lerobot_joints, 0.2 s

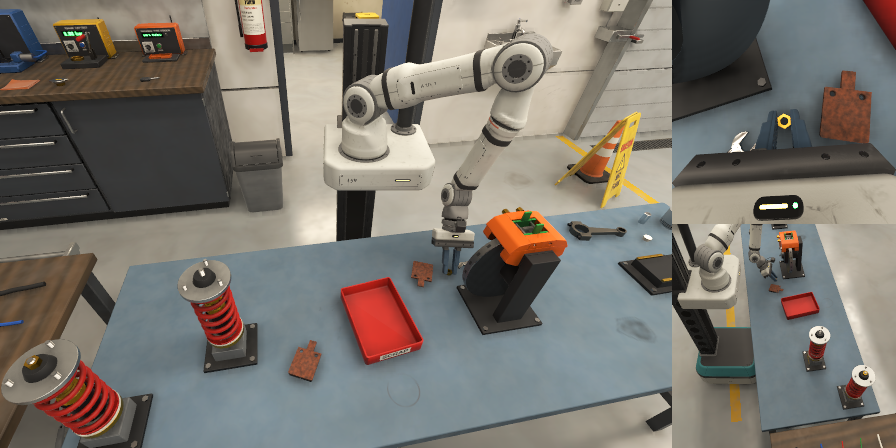R joints -54 61 133 -135 42 17, 372 249 762, 56 -4 -83, -7 -100 0, 16. Torso joints 583. Base. Camera 1017 -105 1528, -74 1 -67, 1 100 1
{"j1.pos": -54.1, "j2.pos": 60.7, "j3.pos": 132.7, "j4.pos": -135.0, "j5.pos": 42.4, "j6.pos": 16.9, "grip.pos": 15, "t1.pos": 582.8, "forward.pos": 0.0, "left.pos": 0.0, "turn_left.pos": 0.0}

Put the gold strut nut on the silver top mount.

{"j1.pos": -52.3, "j2.pos": 54.3, "j3.pos": 136.7, "j4.pos": -133.0, "j5.pos": 40.7, "j6.pos": 14.4, "grip.pos": 0, "t1.pos": 582.9, "forward.pos": 0.2, "left.pos": 0.0, "turn_left.pos": 0.0}
